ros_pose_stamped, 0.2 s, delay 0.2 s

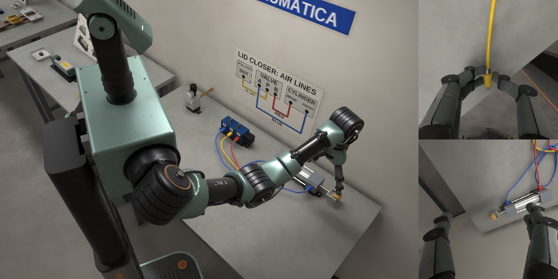R 621 -146 301, 0 0 -100, 0 100 0, 126, tips 0 -75 146, 12 74 147, -12 74 147. L 139 250 41, -8 1 -100, -47 -88 3, 8, tips 0 13 144, 12 -11 146, -12 -13 146. Base. Camera 26 -620 1173, 25 64 -73, 93 -37 -1
right_pose: {position: {x: 0.6209, y: -0.1459, z: 0.3012}, orientation: {x: 0.000, y: -1.000, z: 0.000, w: 0.001}}
right_gripper: {position: 0.1261}
right_thumb: {thumb_x: 0.0000, thumb_y: -0.0749, thumb_z: 0.1456}
right_index: {index_x: 0.0115, index_y: 0.0737, index_z: 0.1467}
right_middle: {middle_x: -0.0115, middle_y: 0.0737, middle_z: 0.1467}
left_pose: {position: {x: 0.1389, y: 0.2502, z: 0.0415}, orientation: {x: 0.970, y: -0.241, z: -0.041, w: 0.006}}
left_gripper: {position: 0.0080}
left_thumb: {thumb_x: 0.0000, thumb_y: 0.0129, thumb_z: 0.1442}
left_index: {index_x: 0.0115, index_y: -0.0114, index_z: 0.1458}
left_middle: {middle_x: -0.0115, middle_y: -0.0129, middle_z: 0.1459}
base: {forward: 0.0000, left: 0.0000, turn_left: 0.000}

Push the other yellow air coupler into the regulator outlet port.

right_pose: {position: {x: 0.6209, y: -0.1455, z: 0.3013}, orientation: {x: 0.000, y: -1.000, z: 0.001, w: 0.001}}
right_index: {index_x: 0.0115, index_y: 0.0736, index_z: 0.1468}
right_middle: {middle_x: -0.0115, middle_y: 0.0736, middle_z: 0.1468}
left_pose: {position: {x: 0.1110, y: 0.2876, z: 0.0699}, orientation: {x: 0.952, y: -0.268, z: -0.125, w: 0.074}}
left_gripper: {position: 0.0000}
left_thumb: {thumb_x: 0.0000, thumb_y: -0.0143, thumb_z: 0.1284}
left_index: {index_x: 0.0115, index_y: 0.0096, index_z: 0.1353}
left_middle: {middle_x: -0.0115, middle_y: 0.0083, middle_z: 0.1353}
base: {forward: 0.0000, left: 0.0001, turn_left: 0.000}
